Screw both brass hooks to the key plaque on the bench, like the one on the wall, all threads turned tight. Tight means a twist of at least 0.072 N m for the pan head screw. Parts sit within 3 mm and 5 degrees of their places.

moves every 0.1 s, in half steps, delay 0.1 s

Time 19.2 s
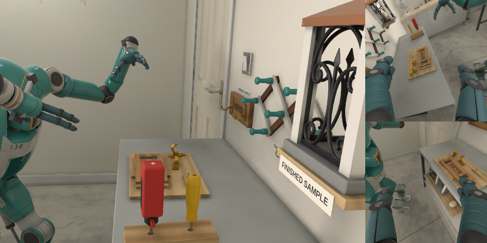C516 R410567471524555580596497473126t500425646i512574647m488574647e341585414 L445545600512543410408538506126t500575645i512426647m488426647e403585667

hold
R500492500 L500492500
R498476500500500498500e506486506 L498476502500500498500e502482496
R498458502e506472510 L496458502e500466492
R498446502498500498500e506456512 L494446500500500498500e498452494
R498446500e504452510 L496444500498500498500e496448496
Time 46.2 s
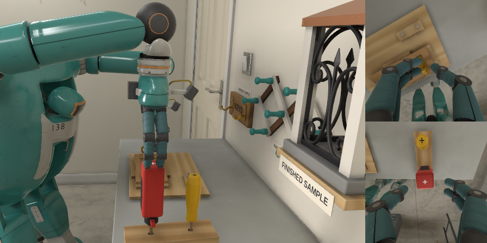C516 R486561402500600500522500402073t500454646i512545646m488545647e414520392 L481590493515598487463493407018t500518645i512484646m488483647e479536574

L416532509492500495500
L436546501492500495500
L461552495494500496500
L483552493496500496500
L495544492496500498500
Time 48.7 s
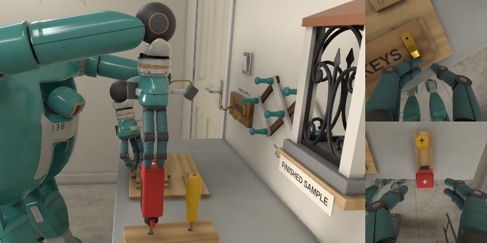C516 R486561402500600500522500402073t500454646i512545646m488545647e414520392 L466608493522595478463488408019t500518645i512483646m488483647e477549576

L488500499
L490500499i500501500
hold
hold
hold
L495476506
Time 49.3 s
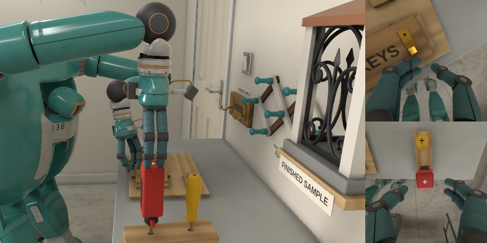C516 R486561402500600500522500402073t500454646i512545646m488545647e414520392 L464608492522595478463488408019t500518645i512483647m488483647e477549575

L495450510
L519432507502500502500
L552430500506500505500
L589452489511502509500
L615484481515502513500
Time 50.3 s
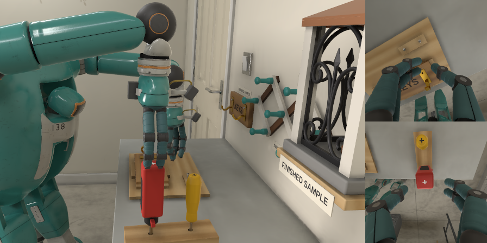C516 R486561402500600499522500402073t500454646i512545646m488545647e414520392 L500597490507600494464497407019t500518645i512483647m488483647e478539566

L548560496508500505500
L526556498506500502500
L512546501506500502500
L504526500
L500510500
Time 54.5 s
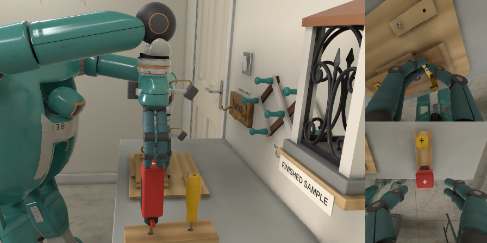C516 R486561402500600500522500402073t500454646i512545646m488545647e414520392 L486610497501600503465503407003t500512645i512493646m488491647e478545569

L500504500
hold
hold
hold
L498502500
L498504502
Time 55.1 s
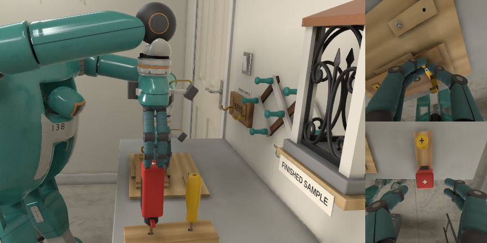C516 R486561402500600500522500402073t500454646i512545646m488545647e414520392 L486611497501600503465503407003t500512645i512493646m488491647e478546569

L498506502
L500506500
hold
hold
hold
Lm500501500
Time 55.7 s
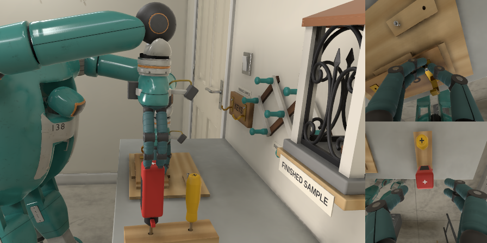C516 R486561402500600500522500402073t500454646i512545646m488545647e414520392 L486612497501600503465503407003t500512645i512493646m488491647e478546569

Lt500499500m500501500
Lt500502500i500498500m500498500
Lt500503500i500497500m500497500
Lt500505500i500495500m500496500
Lt500505500i500492500m500493500
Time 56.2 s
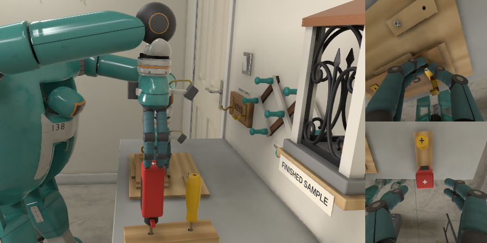C516 R486561402500600500522500402073t500454646i512545646m488545647e414520392 L486612497501600503465503407005t500513645i512492646m488490647e478546569

Lt500503500
Li500495501
hold
hold
L500498500t500501500
L500492500
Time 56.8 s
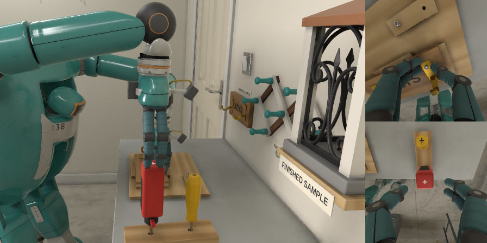C516 R486561402500600500522500402073t500454646i512545646m488545647e414520392 L486612497501600503465503407017t500517645i512484647m488483647e478546569

L500482500
L500474500
L500478500
hold
hold
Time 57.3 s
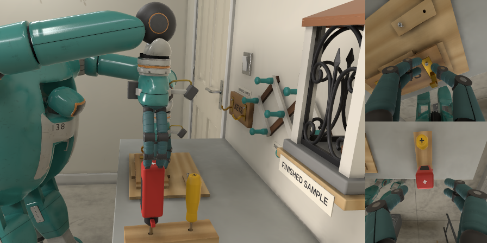C516 R486561402500600500522500402073t500454646i512545646m488545647e414520392 L486608497501600502464503407018t500518645i512483647m488483647e478544570

hold
L521500506
L545500510
R500500500 L565500515
L576502518
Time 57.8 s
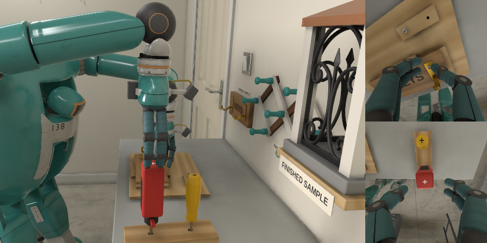C516 R486561402500600500522500402073t500454646i512545646m488545647e414520392 L490608498501600503465503407018t500518645i512483647m488483647e478544570

L574506518
L563510513
L547518510
L531524508
L514516505
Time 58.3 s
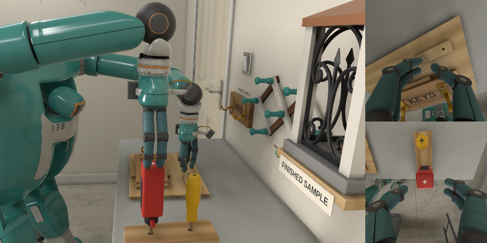C516 R486561402500600500522500402073t500454646i512545646m488545647e414520392 L508610503501600502465502407018t500518645i512483647m488483647e478544569

hold
L500500500
hold
hold
R504514504t500505500i500495500m500495500 L500510500t500496501i500505500m500506500
R507528507 L500520500
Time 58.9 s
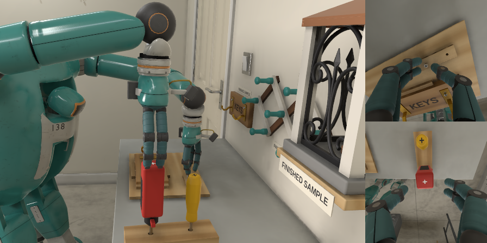C516 R486561402500600500522500402073t500454646i512545646m488545647e414520392 L510612503501600503465503407018t500518645i512483647m488483647e478545569

R504548506500502500500i500495500m500495500 L500520500t500495500i500506499m500506499
R502560502t500505500i500495500m500495500 L500514500t500494500i500506500m500506500
R500566500t500505500i500495500m500495500 L500508500t500494500i500505500m500506500
R500562500t500505500i500495500m500495500 Lt500495500i500505500m500505500
R500552500t500505500i500495500m500495500 L500502502t500499499i500501499m500502499
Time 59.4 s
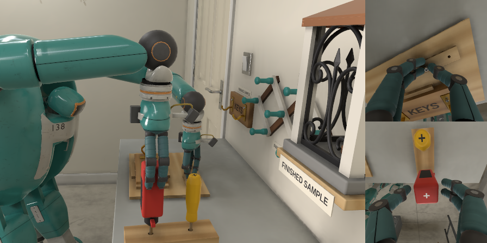C516 R487574403500600500521500402060t500461646i512538647m488538647e414526391 L510616503501600502464503407004t500511646i512491647m488490647e478547568

R500542500t500505500i500495500m500495500 Lt500498498i500500499m500503498
R500528500t500505500i500495500m500495500 Lt500498499
R500514500t500505500i500495500m500495500
R500504500t500505500i500495500m500495500 Lm500502499
Rt500505500i500495500m500495500
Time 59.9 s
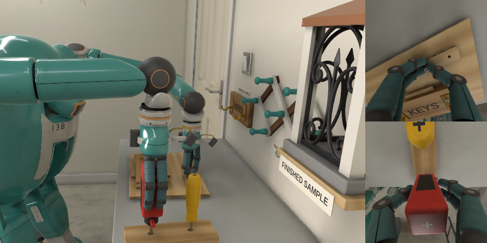C516 R487584403500600500521500402046t500468646i512531647m488531647e414530391 L510616503501600502464503407002t500511646i512493646m488491647e478547569

Rt500506500i500495500m500495500
Rt500501500i500495500m500498500
Rt500512497i500492498m500491498
Rt500523492i500484495m500483495
Rt500532485i500477491m500476491
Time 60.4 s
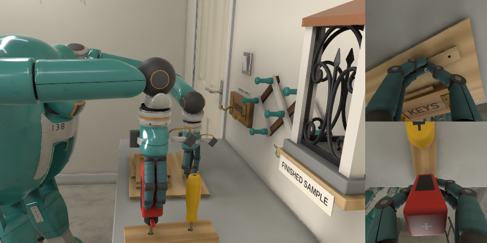C516 R487584403500600500521500402037t500472646i512527647m488527647e414530391 L510616503501600502465503407002t500510646i512492646m488490647e478547569

R500500500t500531486
R500496500t500531486i500475491m500475491 L500498502
R500474500 L496476504
R500446500 L489454513
R500414500 L465452539
R501402510 L439466567
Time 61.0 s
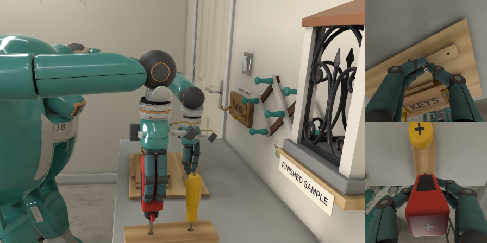C516 R487579403500600500521500402035t500474645i512526646m488527647e414528391 L509611505501600503465503407002t500510646i512492646m488490647e478544571

R506424550 L428480580
R511462591498500498500 L428492582
R515486611e532488529 L430500580
R513492615498500498500e537490535 L434502576
R513496615e541494541 L441504565
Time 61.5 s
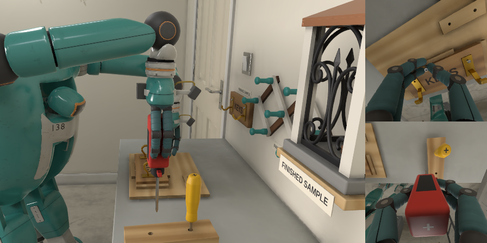C516 R489563419501600499521499402035t500474645i512526646m488527647e419521396 L491606525501600502465503407002t500510646i512492646m488490647e474540596

R515498611 L452506552500500500500
R516498601 L469516533
R515496587 L485524517
R512500569 L495520506
R508502554 L498508500500500502500
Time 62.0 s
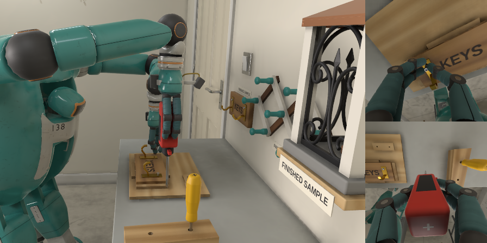C516 R493563448501600498521498402035t500474645i512526646m488527647e431520409 L480609537502600502465503407002t500510646i512492646m488490647e469540609

R503500532
hold
hold
hold
hold
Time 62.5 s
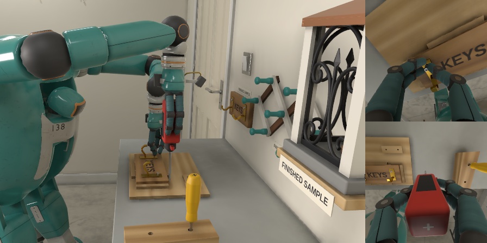C516 R493563456501600498521498402035t500474645i512526646m488527647e434520413 L480610537501600502465502407002t500510646i512492646m488490647e469541609

L498500500
R500498500 L498500498
L498500496
hold
L500502500
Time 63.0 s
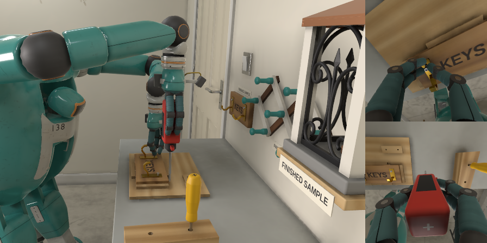C516 R494563456501600499521498402035t500474645i512526646m488527647e434520413 L479610536501600502465502407002t500510646i512492646m488490647e469541608

L500504500
L498504500
L500504500
hold
L500502500
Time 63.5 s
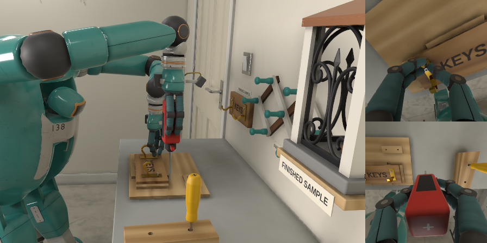C516 R494563456501600499521498402035t500474645i512526646m488527647e434520413 L479611536501600502465502407002t500510646i512492646m488490647e469542608

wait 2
L498500500
L498502500
L498506500
L500506500
L500504500
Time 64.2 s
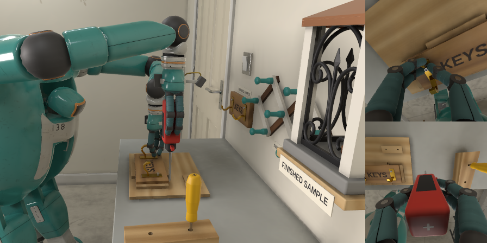C516 R494563456501600499521498402035t500474645i512526646m488527647e434520413 L479612536501600502465502407002t500510646i512492646m488490647e469542608

hold
hold
hold
Lt500499500m500501500
Lt500501500m500501500
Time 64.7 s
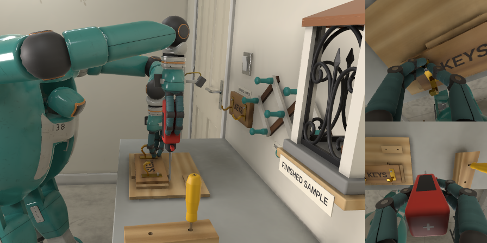C516 R494563456501600499521498402035t500474645i512526646m488527647e434520413 L479612536501600502465502407002t500510646i512492646m488490647e469542608

Lt500502500i500498500m500498500
Lt500503500i500497500m500497500
Lt500504500i500495500m500496500
Lt500506500i500493501m500494500
hold
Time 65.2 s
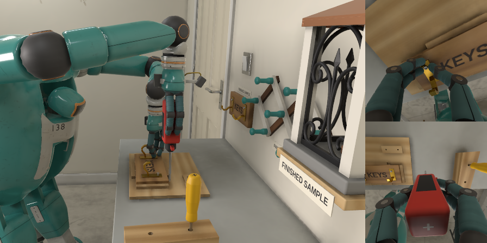C516 R494563456501600499521498402035t500474645i512526646m488527647e434520413 L479612536501600502465502407008t500513646i512490646m488488647e469542608

Li500496501
Li500497500
hold
L500496500
L500492500
L500484500
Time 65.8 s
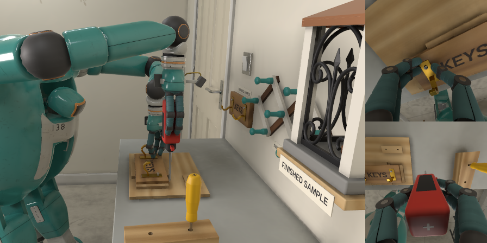C516 R494563456501600499521498402035t500474645i512526646m488527647e434520413 L479612536501600502465502407018t500518646i512483646m488483647e469542608

L500474500
L498476500
L498488500
L500498500
hold
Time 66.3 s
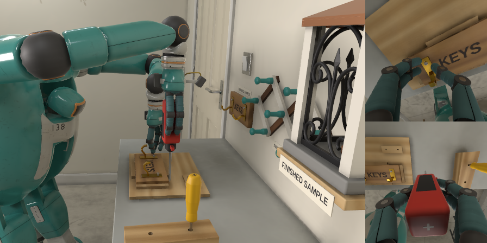C516 R493563456501600499521498402035t500474645i512526646m488527647e434520413 L479607536501600502465502407018t500518646i512483646m488483647e469540608

hold
R496498522 L499484516500500498500
R490498549 L501466538502500496500
R482498580 L505452566504500494500
R478500598 L505450590503500492500
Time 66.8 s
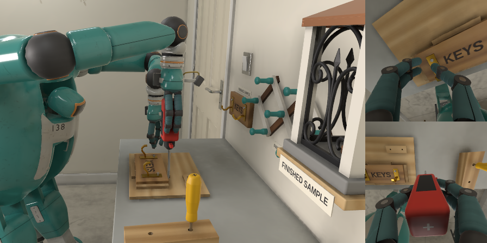C516 R492563463501600499521498402035t500474645i512526646m488527647e435520415 L479602542503600503465504407018t500518646i512483646m488483647e468537612

R476500606 L505466608503500492500
R476500604 L506486618505500490500
R478502596 L506498620507500489500
R481508584500498500500 L506502620505500490500
R487524559 L504504620505502488500
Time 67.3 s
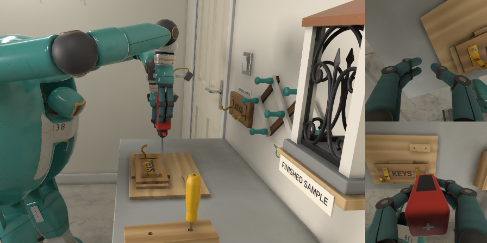C516 R486564490501600498521498402035t500474645i512526646m488527647e442519430 L481596573512599507465511407018t500518646i512483646m488483647e448525634

R493538535 L504504620505502488500
R495540514 L505506614505500490500
R498532504 L507508608505498492500
R500518500 L508516594505500492500
L510522579504500494500
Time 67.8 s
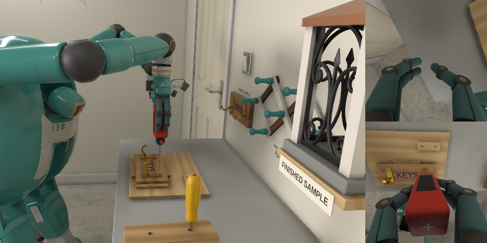C516 R484574497500600498522498402035t500474645i512526646m488527647e445524435 L483598604523597511467519408018t500518646i512483646m488483647e423511644

L511532557502500496500
L511538535502500496500
L507526515
hold
hold
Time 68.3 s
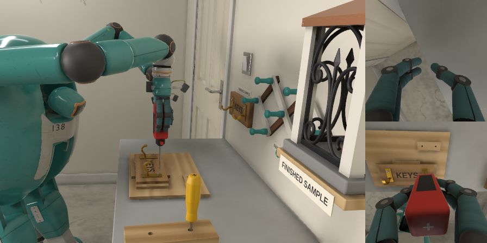C516 R484574497500600499522498402035t500474645i512526646m488527647e445524435 L485605616526596513467521408018t500518646i512483646m488483647e419509645

hold
R496502502
R494506504500500502500
R494508502
R498508500
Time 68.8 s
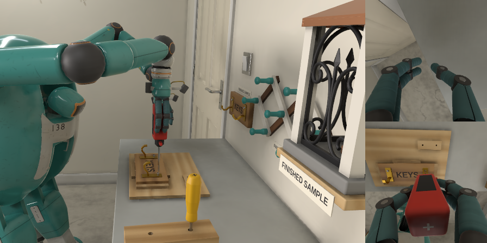C516 R483575498500600499522499402035t500474645i512526646m488527647e445525435 L485605616526596513467522408018t500518646i512483646m488483647e419509645

R500504500
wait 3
R500502500
R500506500
R498508500t500530488m500474491
R500510500
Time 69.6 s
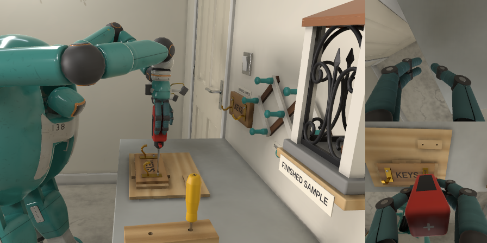C516 R483576498500600499522499402035t500474645i512526646m488527646e445525435 L485605616526596513467521408018t500518646i512483646m488483647e419509645

R500512500500502500500
hold
R500514498 L500500500
R500512498
hold
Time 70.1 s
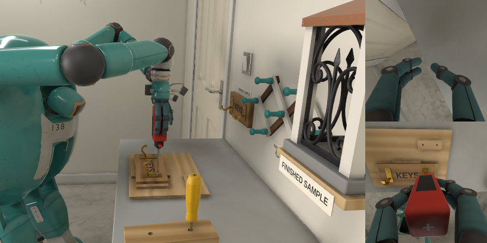C516 R483577498500600499521499402035t500474645i512526646m488527646e445526435 L485605616526596513467521408018t500518646i512483646m488483647e419509645

hold
hold
hold
hold
R500512500
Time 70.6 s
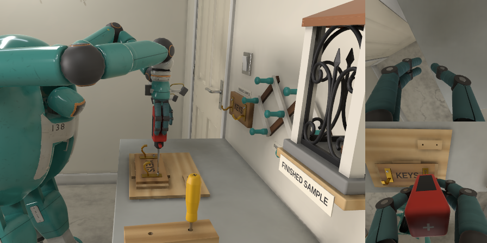C516 R483577498500600499521499402035t500474645i512526646m488527646e445526435 L485605616526596513467522408018t500518646i512483646m488483647e419509645

hold
R498512498500502502500
R498512498
hold
R500512500
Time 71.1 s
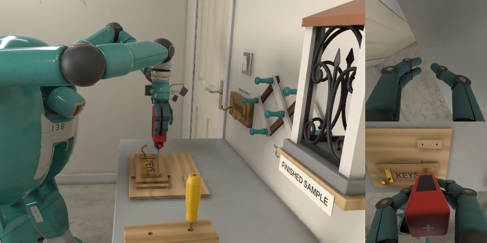C516 R483577498500600499520499402035t500474645i512526646m488527646e445526435 L485605616526596513467522408018t500518646i512483646m488483647e419509645

hold
R500514500
hold
hold
hold
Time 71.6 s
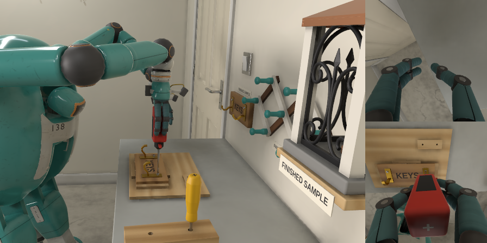C516 R483577498500600499520499402035t500474645i512526646m488527646e445526435 L485605616526596513467522408018t500518646i512483646m488483647e419509645

R500512498500502500500
hold
R498512500
R498514500
hold
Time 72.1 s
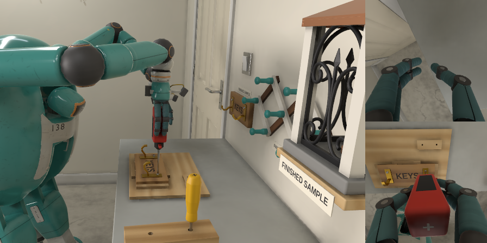C516 R483577498500600499519499402035t500474645i512526646m488527646e445526435 L485605616526596513467522408018t500518646i512483646m488483647e419509645

hold
hold
hold
hold
R500514498
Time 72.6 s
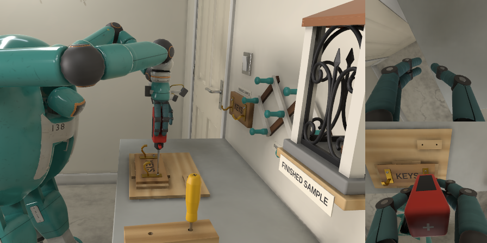C516 R483578498500600499519499402035t500474645i512526646m488527646e445526435 L485605616526596513467522408018t500518646i512483646m488483647e419509645

hold
R500512498500502502500
hold
R500514500
hold
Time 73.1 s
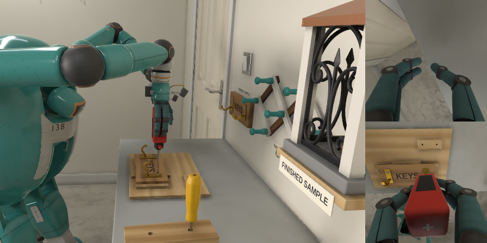C516 R483578498500600499519499402035t500474645i512526646m488527646e445526435 L485605616526596513467522408018t500518646i512483646m488483647e419509645

hold
hold
R502498500500500500500
hold
hold
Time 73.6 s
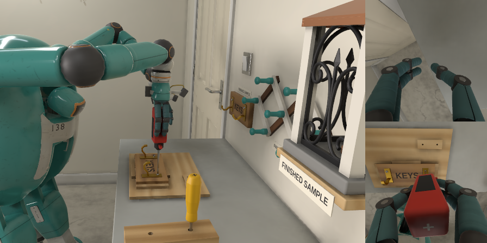C516 R483578498500600499521499402035t500474645i512526646m488527647e445526435 L485605616526596513467522408018t500518646i512483646m488483647e419509645

hold
hold
R500500500500492500500
R500500500500482500500
R500498500500486500500
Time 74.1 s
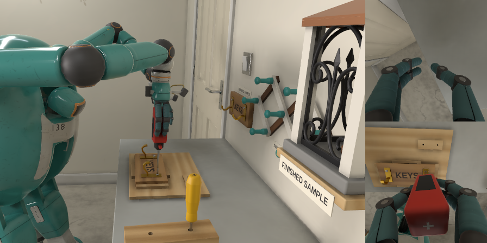C516 R483578498500600499525499403035t500474645i512526646m488527646e445526435 L485605616526596513467522408018t500518646i512483646m488483647e419509645

R500492502
R498476506
R495466518
R492474553
R487488585
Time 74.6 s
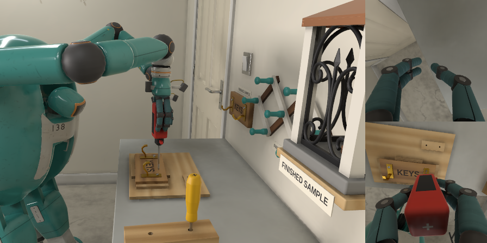C516 R483573500500600499530499405035t500474645i512526646m488527647e445524436 L485605616526596513467522408018t500518646i512483646m488483647e419509645

R484492602
R484492600
R485494591
R486496579
R489498567
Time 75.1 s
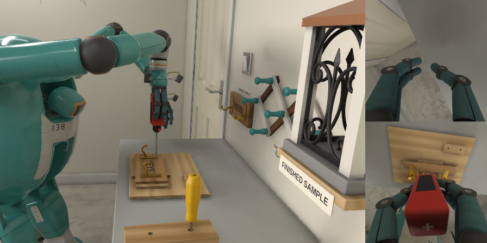C516 R479571525500600499530499405035t500474645i512526646m488526647e447521458 L485605616526596513467522408018t500518646i512483646m488483647e419509645

R492502555
R495512535
R497520514
R498516504500500500500
hold
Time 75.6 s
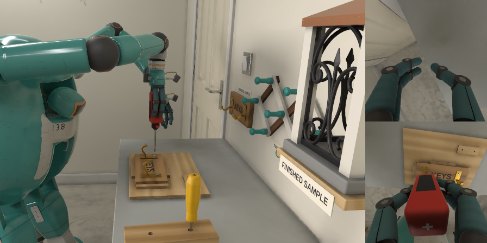C516 R477573537500600499530499405035t500474645i512526646m488526647e446522470 L485605616526596513467521408018t500518646i512483646m488483647e419509645

R500498500
hold
hold
R500502500
R498506500
R498508500
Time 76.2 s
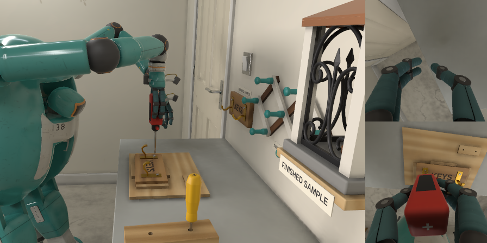C516 R477575537500600499530499405035t500474645i512526646m488526647e446523470 L485605616526596513467522408018t500518646i512483646m488483647e419509645

R498508498
R498506498
hold
hold
R502502500
R502506500
